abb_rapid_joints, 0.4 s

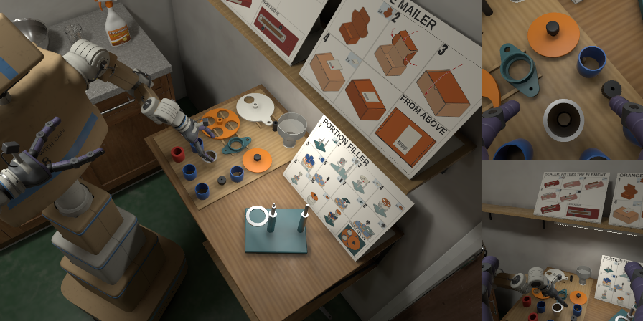R joints 81 42 -28 138 -51 4 -149, 283 -25 604, 18 98 -7, 98 -18 1, 126, tips 0 -74 146, 0 74 147. L joints -7 35 -19 132 28 -92 121, 362 385 132, 50 26 -82, 46 -89 0, 93, tips 0 57 146, 0 -53 147. Torso joints 680. Base. Camera 858 -337 1289, -26 51 -82, 89 46 0
T_ROB_R: MoveAbsJ [80.8,41.8,-28.0,138.2,-51.0,4.1,-148.9], vmax, fine, tool0;
T_ROB_R: g_MoveTo 126.1;
T_ROB_R: Set_thumb [0.0,-74.4,146.1];
T_ROB_R: Set_index [0.0,73.6,146.7];
T_ROB_L: MoveAbsJ [-6.8,35.2,-18.5,131.8,27.9,-92.4,121.1], vmax, fine, tool0;
T_ROB_L: g_MoveTo 93.1;
T_ROB_L: Set_thumb [0.0,57.0,146.2];
T_ROB_L: Set_index [0.0,-52.6,146.7];
Set_torso [680.3];
Set_base [0.0,0.0,0.0];

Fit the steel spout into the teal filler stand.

T_ROB_R: MoveAbsJ [80.8,41.7,-28.0,138.1,-51.0,4.1,-148.9], vmax, fine, tool0;
T_ROB_L: MoveAbsJ [-7.0,36.3,-21.5,130.8,26.7,-93.3,127.3], vmax, fine, tool0;
T_ROB_L: g_MoveTo 74.4;
T_ROB_L: Set_thumb [0.0,45.1,146.1];
T_ROB_L: Set_index [0.0,-44.7,146.8];
Set_base [-0.1,0.2,0.0];
